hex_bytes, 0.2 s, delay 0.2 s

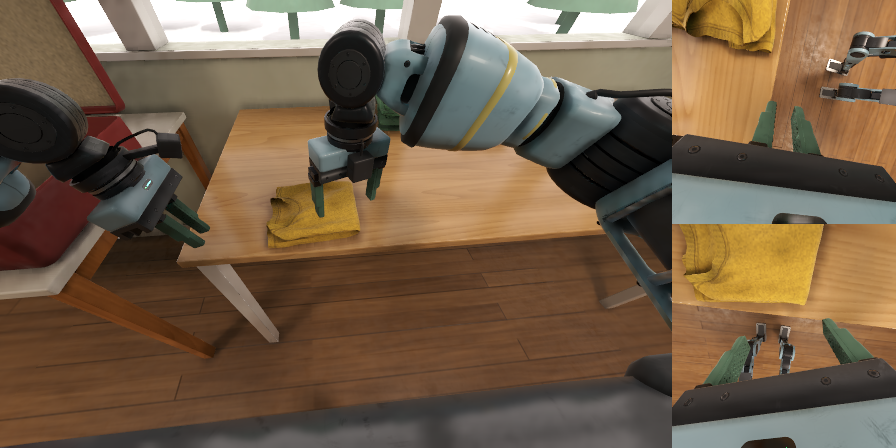R 19 285 295, -1 100 -1, 90 1 43, 93. L -235 302 231, 34 94 3, 8 0 -100, 20. Base. Head -5 50. Camera 414, 0 77 64, 100 0 0

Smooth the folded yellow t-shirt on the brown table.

94F7B48977FB80A90822D800800800800800800D07800800800800800
